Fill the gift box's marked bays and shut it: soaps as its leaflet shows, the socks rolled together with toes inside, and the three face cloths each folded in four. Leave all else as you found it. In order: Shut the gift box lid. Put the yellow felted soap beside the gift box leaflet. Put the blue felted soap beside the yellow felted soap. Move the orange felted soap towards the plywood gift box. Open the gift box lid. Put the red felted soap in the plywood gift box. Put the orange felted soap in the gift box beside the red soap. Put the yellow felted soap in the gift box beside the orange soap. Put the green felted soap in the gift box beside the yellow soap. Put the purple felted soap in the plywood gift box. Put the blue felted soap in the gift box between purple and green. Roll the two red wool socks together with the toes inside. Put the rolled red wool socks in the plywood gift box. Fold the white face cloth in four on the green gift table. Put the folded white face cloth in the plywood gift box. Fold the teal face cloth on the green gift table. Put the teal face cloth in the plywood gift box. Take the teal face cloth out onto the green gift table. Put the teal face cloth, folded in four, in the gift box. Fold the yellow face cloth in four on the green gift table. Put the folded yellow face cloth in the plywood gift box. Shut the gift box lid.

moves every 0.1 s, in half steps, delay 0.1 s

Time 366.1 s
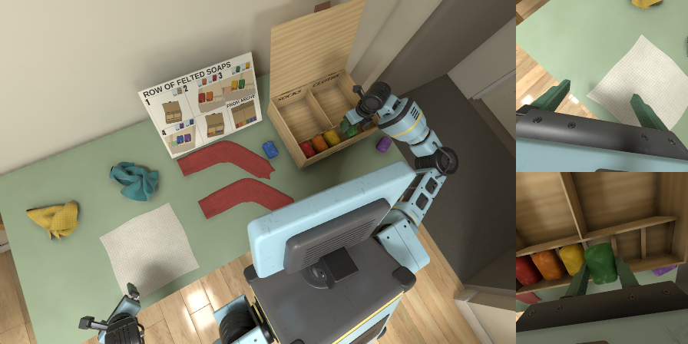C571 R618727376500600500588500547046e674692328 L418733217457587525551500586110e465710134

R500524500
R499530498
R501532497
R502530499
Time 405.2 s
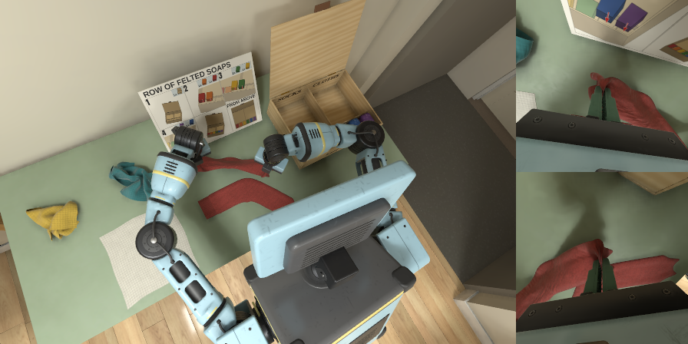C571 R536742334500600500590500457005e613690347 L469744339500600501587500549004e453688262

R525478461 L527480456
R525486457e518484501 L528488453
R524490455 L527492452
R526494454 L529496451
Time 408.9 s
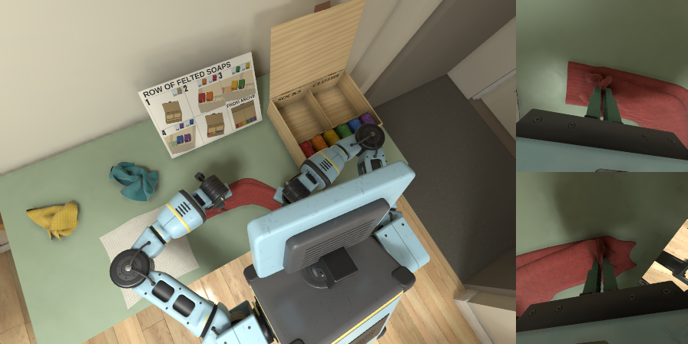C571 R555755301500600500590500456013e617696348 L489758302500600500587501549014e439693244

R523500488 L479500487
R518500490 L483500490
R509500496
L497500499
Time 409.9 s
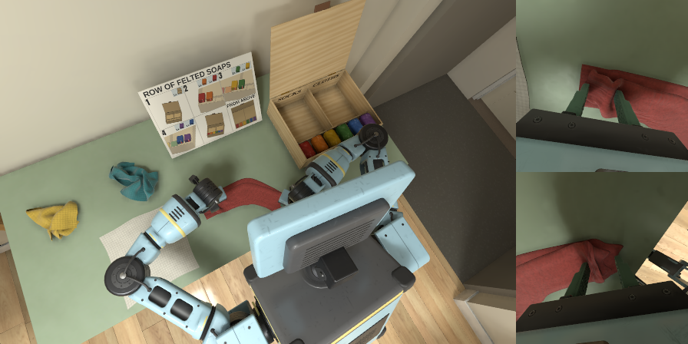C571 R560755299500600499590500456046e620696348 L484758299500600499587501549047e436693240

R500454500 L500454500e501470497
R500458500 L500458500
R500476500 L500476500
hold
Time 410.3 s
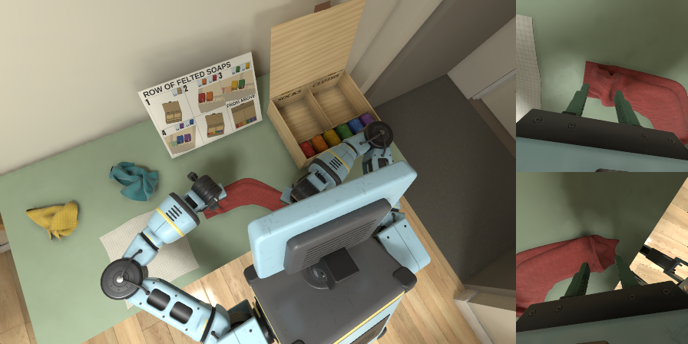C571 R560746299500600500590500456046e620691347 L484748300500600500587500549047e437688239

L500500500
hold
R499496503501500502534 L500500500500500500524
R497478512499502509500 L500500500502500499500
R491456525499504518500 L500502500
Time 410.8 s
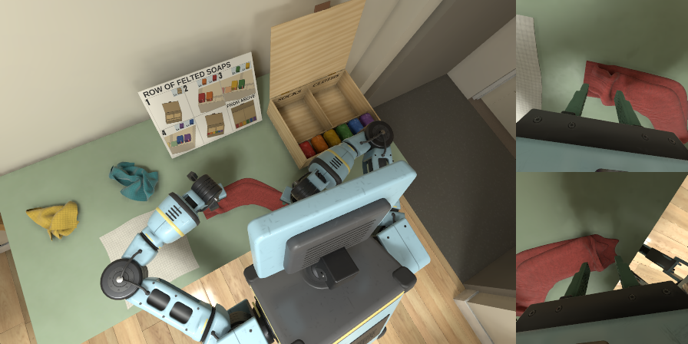C571 R560745299500600500590500456047e620690347 L484748299500600500587501549055e437688239

R490436537500504526500
R488426544500506530500 L499504498501500497500
R485432541499506533500
R483444537497506534500 L497504499501500497500
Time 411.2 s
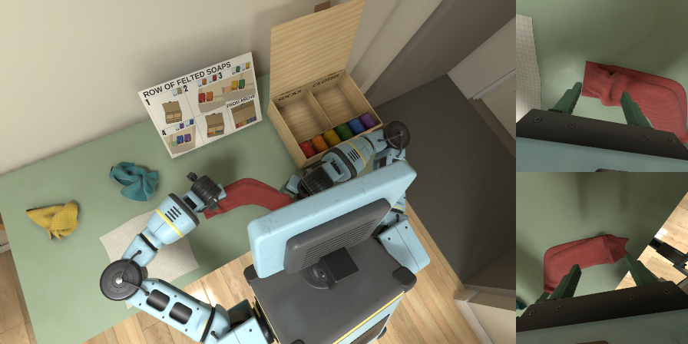C571 R558732307481598500587517453080e634686346 L484749299501600501587499549071e436688238

R483452533494506533500e568504487
R485458530492506534500e566506481 L500504500501500497500
R486458530492506534500
R486458530494506533500 L499502498
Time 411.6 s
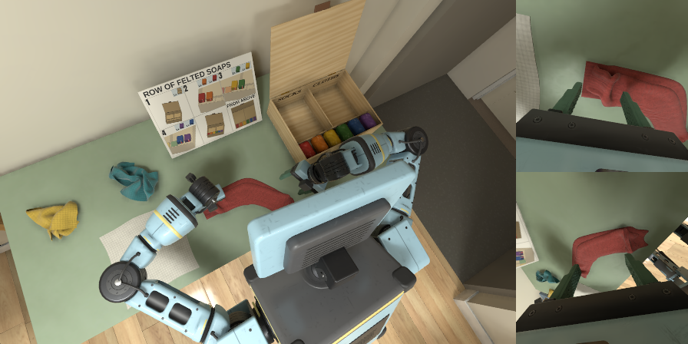C571 R554721314457590498578536449080e649687342 L484749299503600501587497549071e435689237

R486460530494506533500 L497502499502500499500
R486462530492504534500 L497504499501500497500
R486462530493504535500 L499504498501500497500
R487464527493506535500 L499504498501500497500
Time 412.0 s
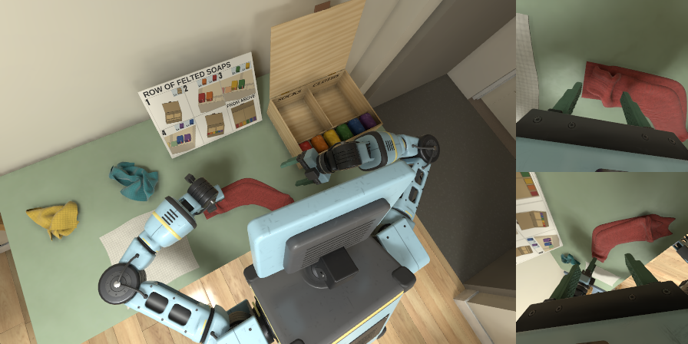C571 R552712321435576496564552444080e660691338 L483750299504600502587496549071e435690236

R489466524492506534500
R489466524494506533500 L500504500501500497500
R490468524494506533500 L500504500
R490470522492504534500 L497504499502500499500
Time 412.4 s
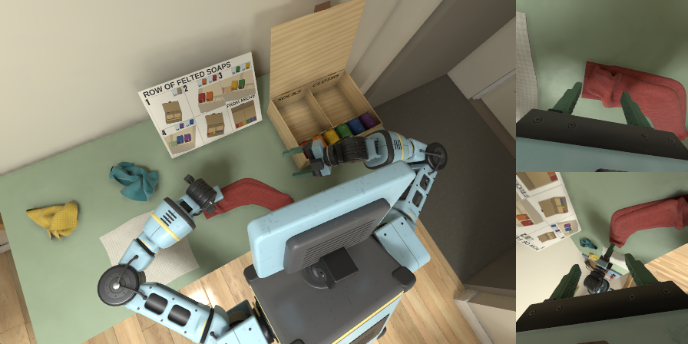C571 R549704327418556497546564439080e668694333 L483751299506600503587494549071e434691235

R491472521492504534500 L497504499502500499500
R493474520492506534500 L499504498501500497500
R492476516492506534500
R493480514492506534500 L499502498501500497500
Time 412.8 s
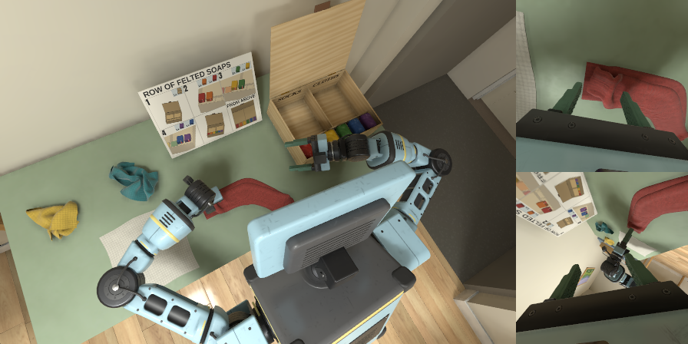C571 R547698331407537497530570435080e674698329 L483752299507600504587492549071e434691234

R495484513495506535500 L498504501
R497486512494506533500 L498504501501500497500
R497490508494504526500
R499494503496502517500 L499502498
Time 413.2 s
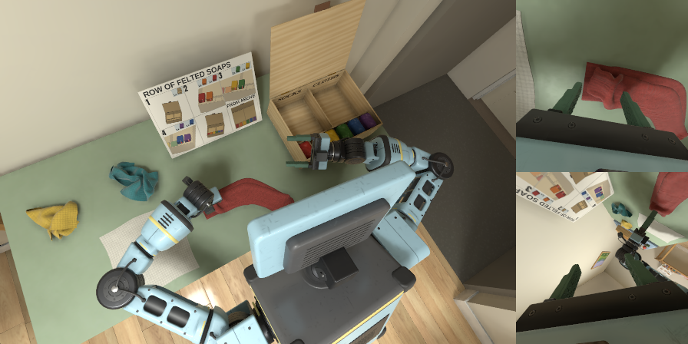C571 R546694334401511500508572431080e677701326 L483752298508600505587490549071e433692233

R500496500499502509500
R500500500
hold
hold
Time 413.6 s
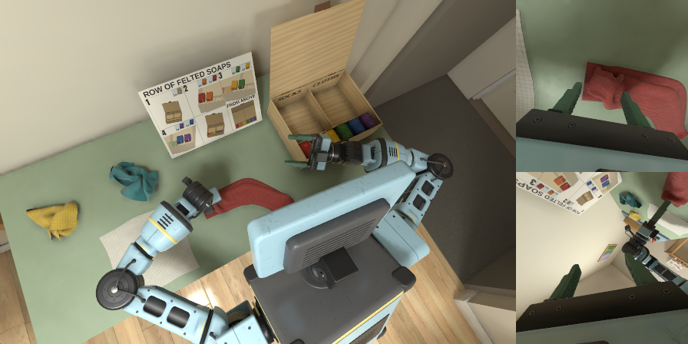C571 R546692335400500502498571430080e677702325 L483753298509599505587490549071e433692233

L498512501
L496526502
L496532502
L496530502502500499500
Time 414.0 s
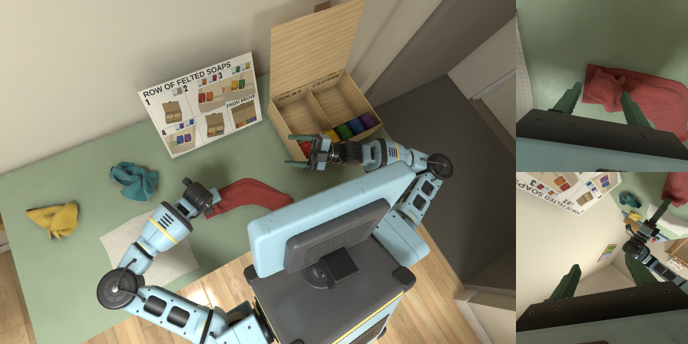C571 R546693335400500502499571430080e677702325 L482755298509599505587490549071e433694233

L498518501
hold
hold
hold
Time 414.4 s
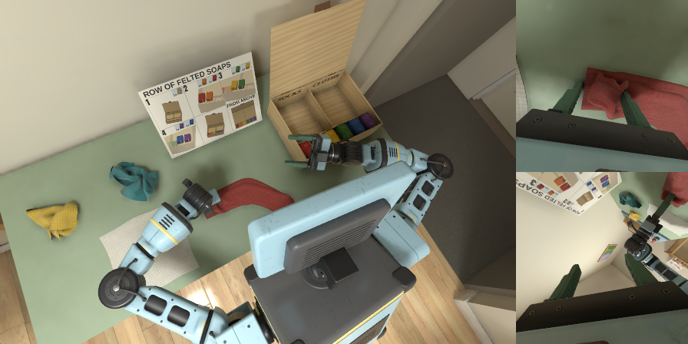C571 R546693335400500502499571430080e677702325 L482759299509599506587490549070e433696232

L500504500500500500497
L503504501
L503502503501502497497
L505502502
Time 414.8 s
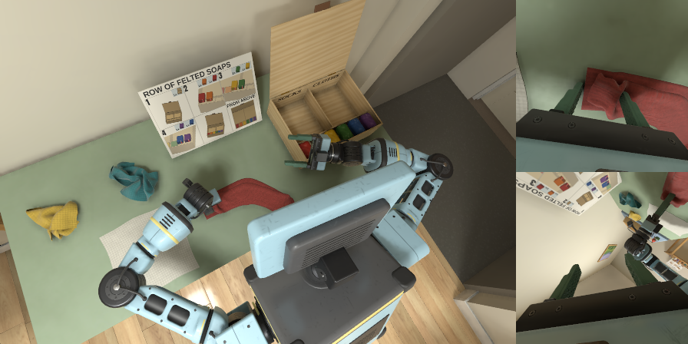C571 R546693335400500502499571430080e677702325 L482759299508600505587490549068e433695233

L505502502502500499497
L506502504
L505500502499500498497
L505500502
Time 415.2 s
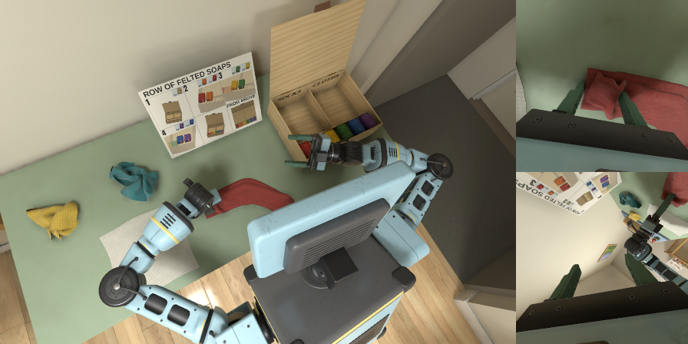C571 R546693335400500502499571430080e677702325 L482759299509599505587490548060e433696233

L503500503502500499497
L503500503
L503500501500500500497
L503500501
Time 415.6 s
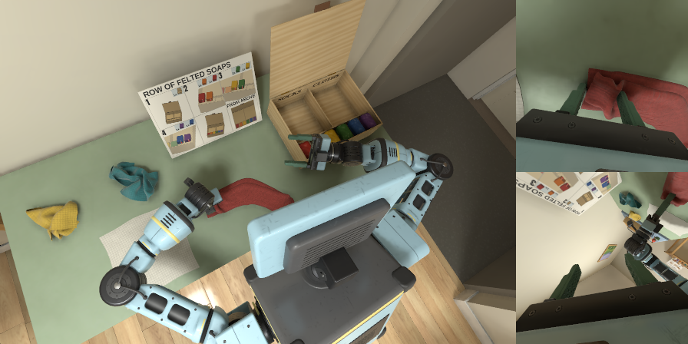C571 R546693335400500502499571430080e677702325 L483759299509599506587489548057e434696234

L503500503500500500497
L503498503
L503498501500500500497
L503500501
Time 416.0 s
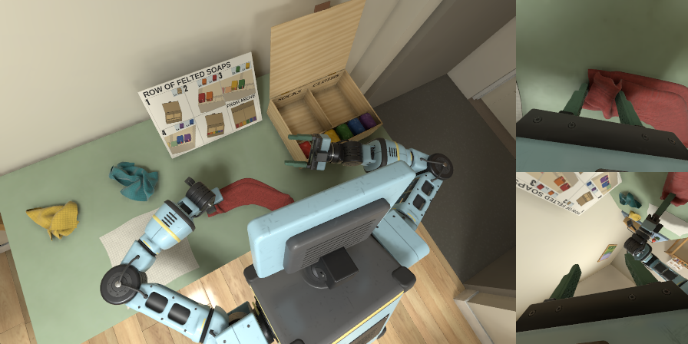C571 R546693335400500502499571430080e677702325 L484759300509599505587489548048e434696234

L503500501500500500497
L503500501
L503500501500500500497
L503500501
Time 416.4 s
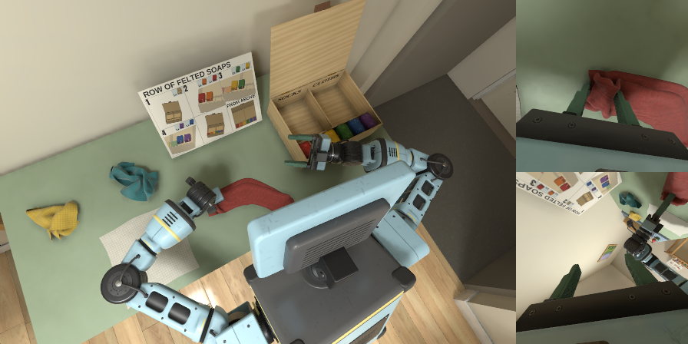C571 R546693335400500502499571430080e677702325 L484759300509599505587489548045e434696235

L501500502500500500497
L501498502
L503498501500500500497
L503500501
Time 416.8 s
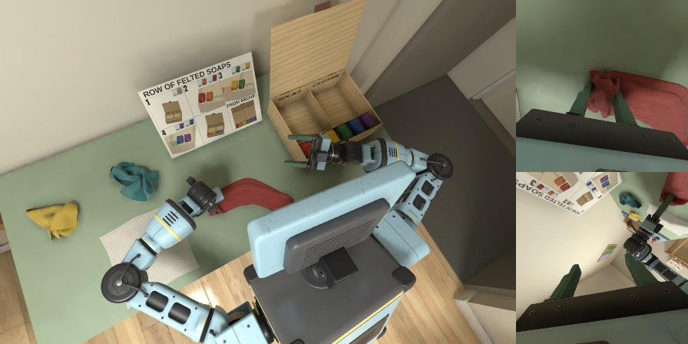C571 R546693335400500502499571430080e677702325 L485758300509599505587489548036e434696235

L503500501500500500497
hold
L500500500500500500497
hold
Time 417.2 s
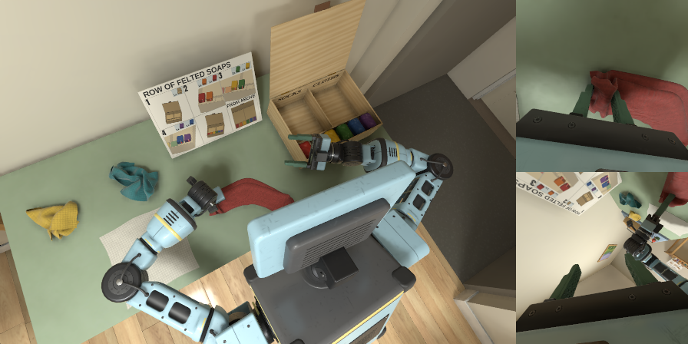C571 R546693335400500502499571430080e677702325 L485758300509599505587489548030e435696236

L500500500500500500497
hold
L500500500500500500497
L500500500500500500495
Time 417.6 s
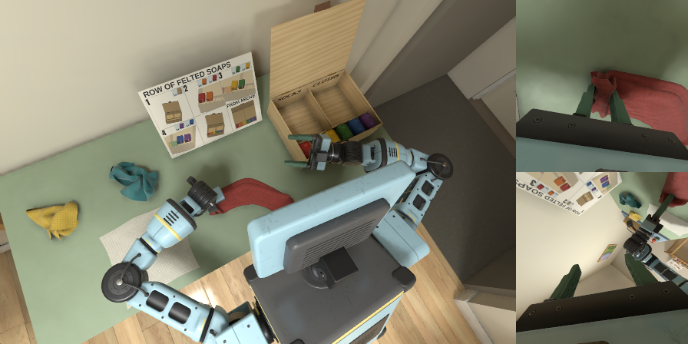C571 R546693335400500502499571430080e677702325 L485758300509599505587489548025e435696236

L500500500500500500495
L500502500500500500495
L500502500500500500495
L500500500500500500495
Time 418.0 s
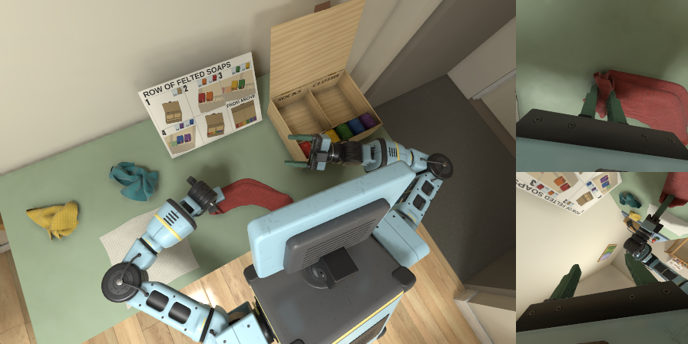C571 R546693335400500502499571430080e677702325 L485758300509599505587489548015e435696236

L500500500500500500495
hold
L500500500500500500497
hold
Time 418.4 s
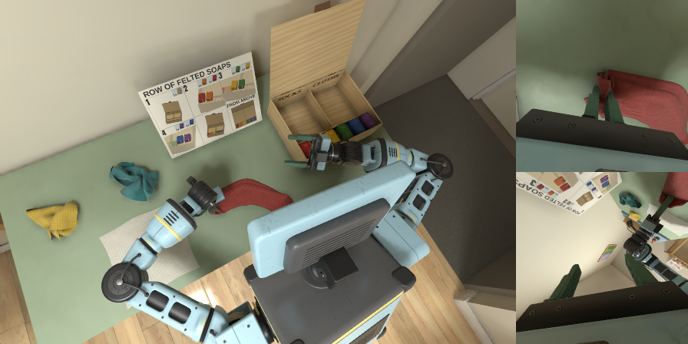C571 R546693335400500502499571430080e677702325 L485758301509599505587489548009e435696236

hold
L500480500499500503500e503482507
L503456501496500506497e505466513
L506434504495500509500
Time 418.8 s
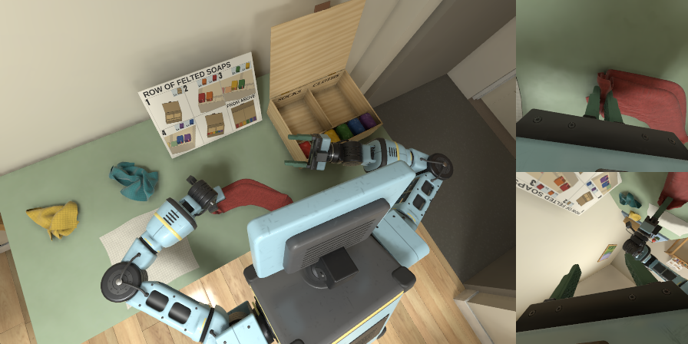C571 R546693335400500502499571430080e677702325 L485755301508600505587491548009e435694236

L508422508495500509500
L509418511497496508500
L510418513500492506500
L513420516505490502500e515456511
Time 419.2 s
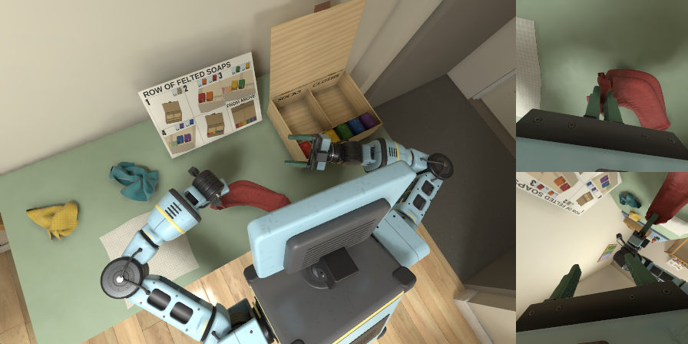C571 R546693335400500502499571430080e677702325 L487738303501600502586498550009e438685241

L516420522508486499500e516456508
L517420525510484498500e517458510
L516422528510484498500
R500498500 L516420528512484497500
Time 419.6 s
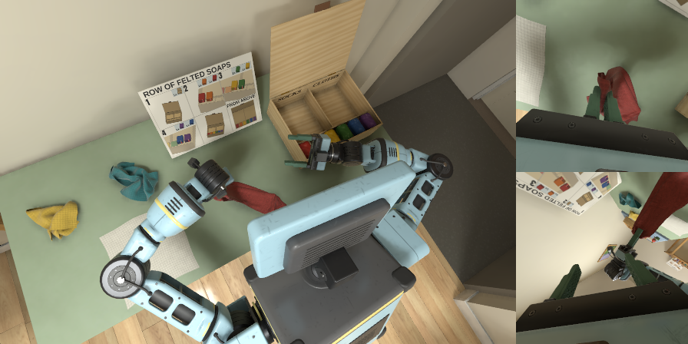C571 R546693335400500502499571429080e677702325 L490722307501600508581495558009e441675243

L516422528512484497500
L514424529517482493500
L513426531520480491500
L511428530522480491500e511468495
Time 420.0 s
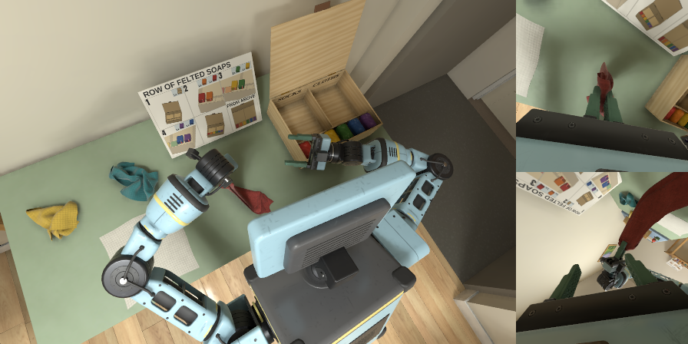C571 R546693335400500502499571430080e677702325 L494703314503598520572484568008e445668245

L511428532521480489500e510470494
L509430533521480489500e512474497
L509430533522482491500
L509428533522482491500
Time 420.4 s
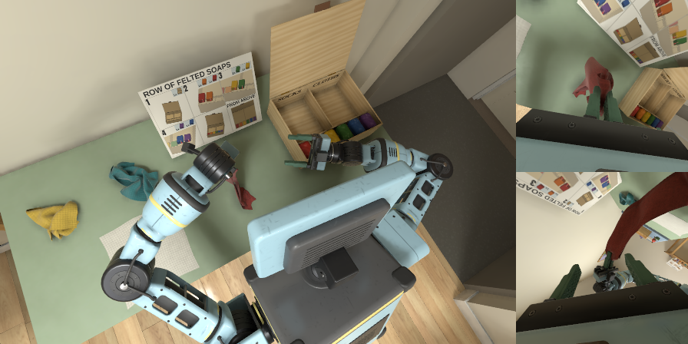C571 R546693335400500502499571430080e677702326 L496689320506594534560469574008e447662244

L508430534522480491500
L506428534524480490500
L507428532523480488500
L506428530523482488500
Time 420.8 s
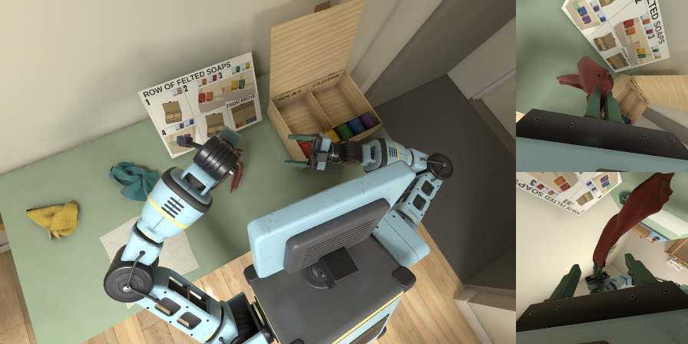C571 R546693335400500502499571430080e677702326 L498671329507585552544451575008e451656245

L506426530523484488500e516474497
L505424533524486485500e516476497
Re501494502 L507424532524490485500
L506424530524490485500
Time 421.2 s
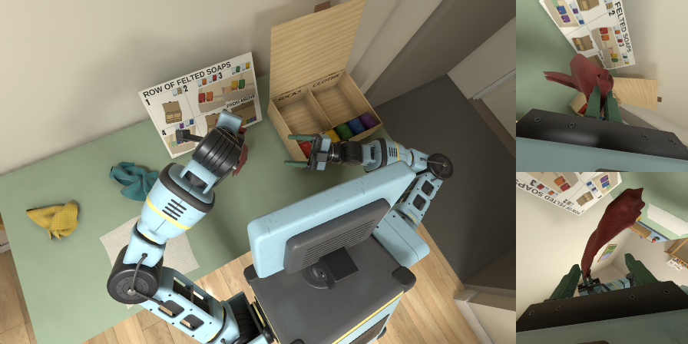C571 R546693335400500502499571430080e677702326 L500654336509574566530434569008e455651245

L504422531526490485500e513496510
L504424531526490485500e514502518
L504424531525490483500e515498515
L503422529525490483500
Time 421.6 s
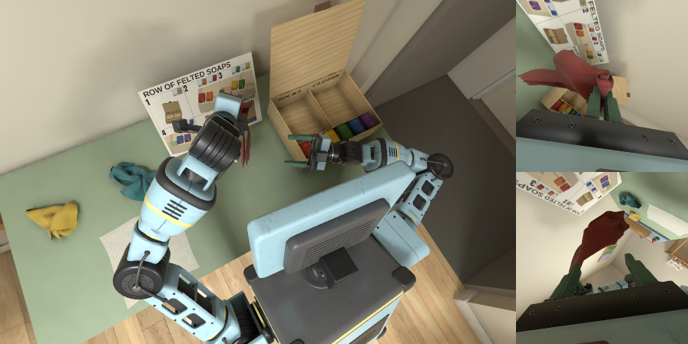C571 R546693335400500502499571430080e677701326 L501637343511559580516420558008e458649247

L501422528526490485500
L503420527526490485500
L501424528524490485500
L501440523521492487500
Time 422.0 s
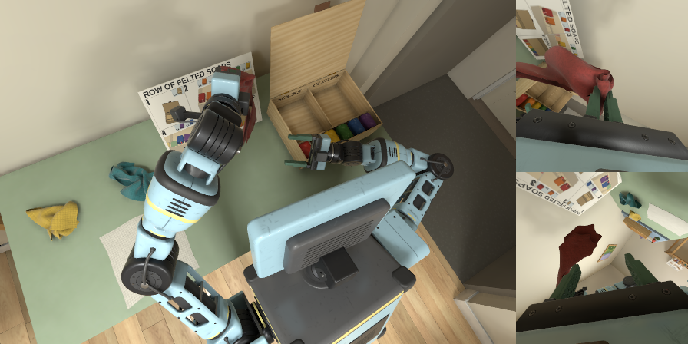C571 R546693335400500502499571430080e677701326 L501620349511543590501410543008e463646249

L500458515516494491500
L499478507
hold
hold
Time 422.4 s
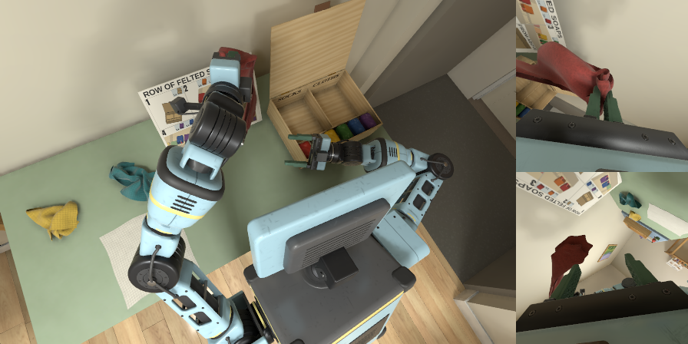C571 R546693335400500502499571430080e677701326 L501612352510534593495406535008e467644250

hold
hold
hold
hold
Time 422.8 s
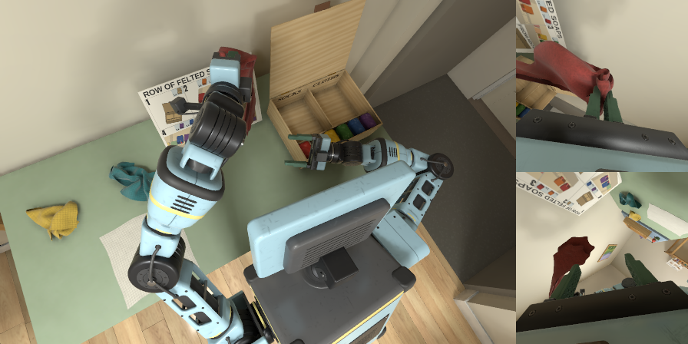C571 R546693335400500502499571430080e677701326 L501612352510534593495406535008e467644250

L500500500501500497500
hold
hold
hold
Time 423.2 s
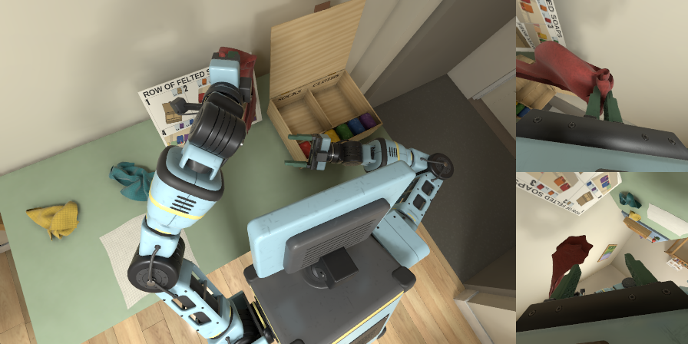C571 R546693335400500502499571430080e677701326 L501612352510534594494406535008e466644250

hold
hold
hold
hold
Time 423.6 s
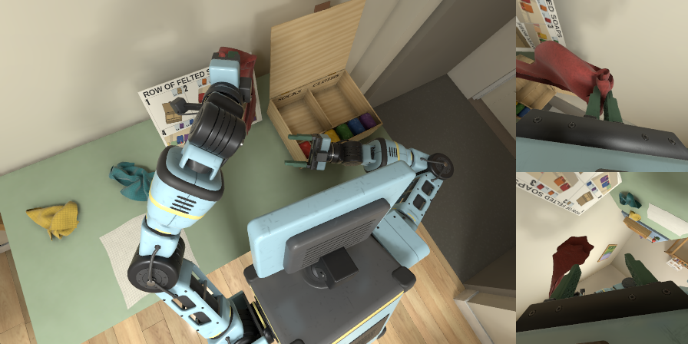C571 R546693335400500502499571430080e677701326 L501612352510534594494406535008e466644250

hold
hold
hold
hold
hold
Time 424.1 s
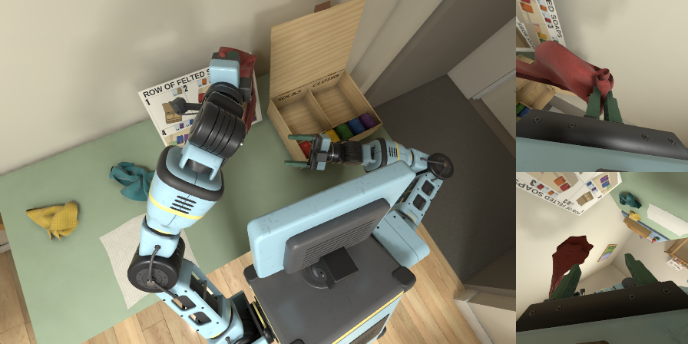C571 R546693335400500502499571430080e677701326 L501612352510534594494406535008e466644250

hold
R500500500546500500500
R500500500591500501500
R500500500604498500500
R500500500606498499500
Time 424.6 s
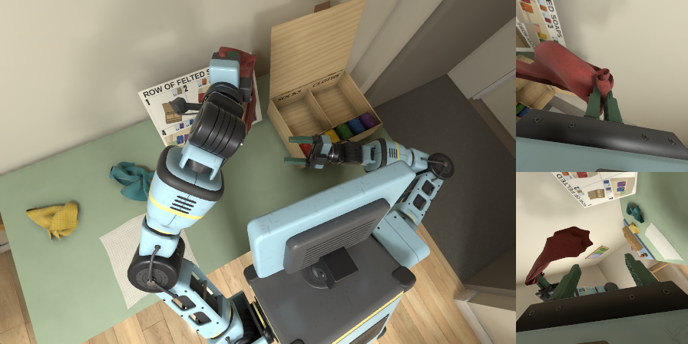C571 R546693335400500502499594467080e677701326 L501612352510534594494406535008e466644250

R500500500607498501500e500500500 Le498500501
R500500500607498501500
R500500500607500501500
R500500500607500501500e501500497
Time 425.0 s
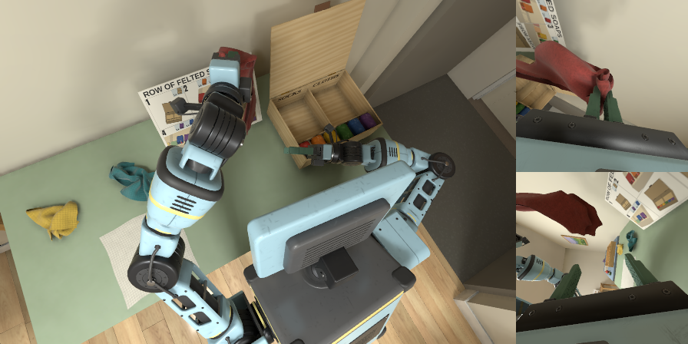C571 R546693335400500502500593537080e677700326 L501612352510534594494406534008e466644250

R500500500606498499500e500500500 Le501502502
R500500500606498499500
R501500502608498500500e500498500 Le498500501
R501500502608498500500
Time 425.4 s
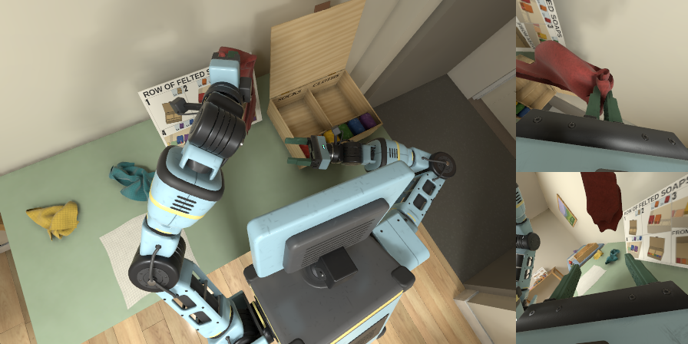C571 R546693335400500502502527596080e677699326 L501612352510534594494406534008e467644251

R500500500607500501500
R500498500607500501500
R500500500604498500500
R502500499602498500500
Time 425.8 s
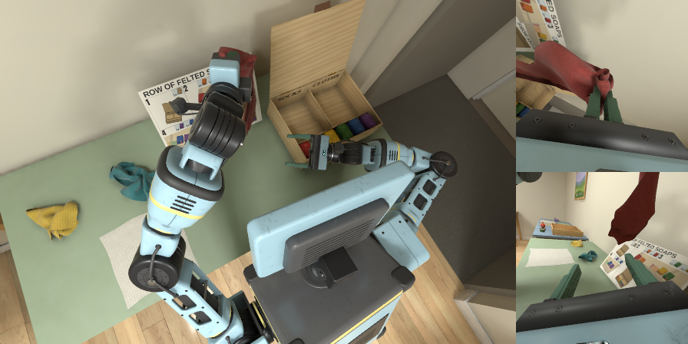C571 R546693335400500502502448585080e677698326 L501612352510534594494406535008e467645251

R503500501604500500500
R501500502604500500500
R500500500604498500500
R499500498604500500500
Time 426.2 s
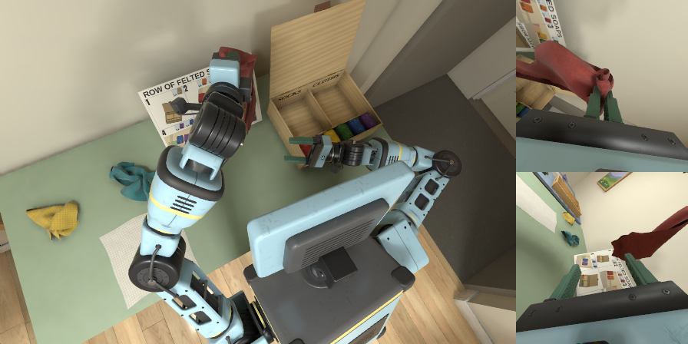C571 R546692335400500502501405531080e678694325 L501612352510534594494406534008e467645251

R500500500602500500500
R500502500598500500500
R500500500600500501500
R500500500602498500500
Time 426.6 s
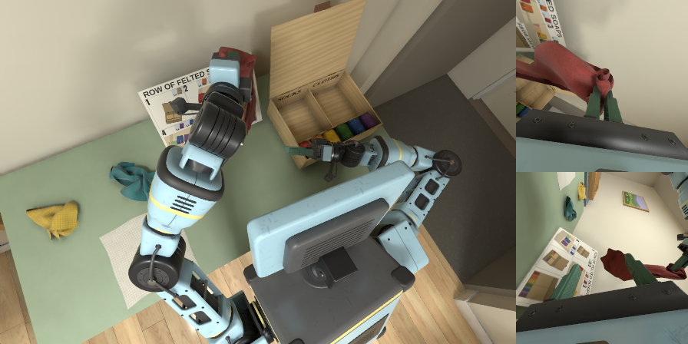C571 R546693335400500502499411455080e678694325 L501612352510534594494406535008e467645251

R500500500604498500500
R499500498605500502500
R500500500605500502500
R500500500605500502500
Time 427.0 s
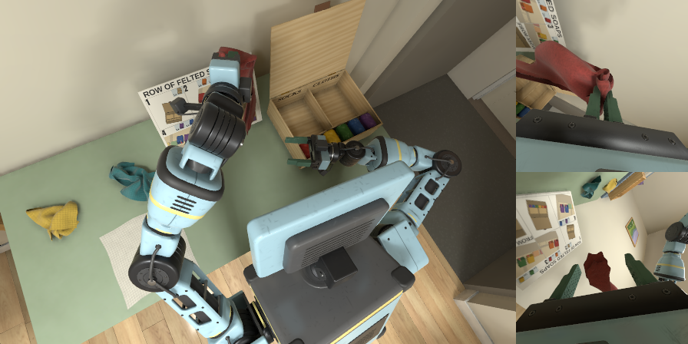C571 R546693335400499502498481402080e678694325 L501612352510534594494406534008e467645251

R500500500607500501500
R500500500606500499500
R500500500606498499500
R500500500604498500500
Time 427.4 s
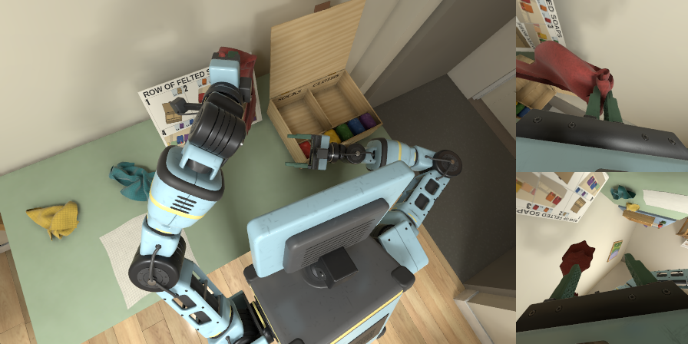C571 R546692335400500502498559419080e678693325 L501612352510534594494406534008e467645251

R500502500572500500500
R500500500529500501500
hold
hold
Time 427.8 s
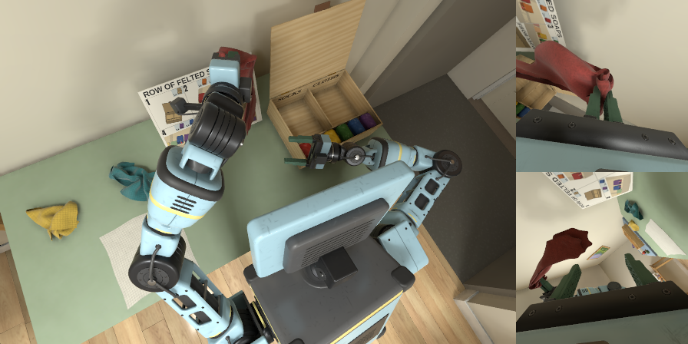C571 R546693335400500501499588452080e678693325 L501612352510534594494406534008e467645251

R500500500544500501500
R500500500591500501500
R500500500606500499500
R500500500607498501500
